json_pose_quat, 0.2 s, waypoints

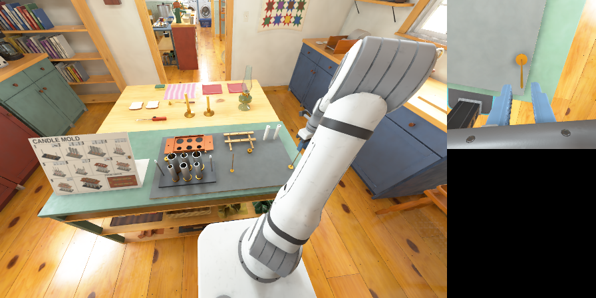R 441 -303 185, 0 0 -100, 28 -96 0, 24. Base. Head -7 49. Camera 0 141 739, 65 -8 -75, -12 -99 0
{"arm": {"position": [0.441, -0.303, 0.185], "rotation": [0.001, 0.990, 0.139, 0.001], "gripper": 0.024}, "base": [0.000, 0.000, 0.000], "head": [-0.122, 0.855]}

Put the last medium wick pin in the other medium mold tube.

{"arm": {"position": [0.442, -0.304, 0.163]}, "head": [-0.120, 0.855]}
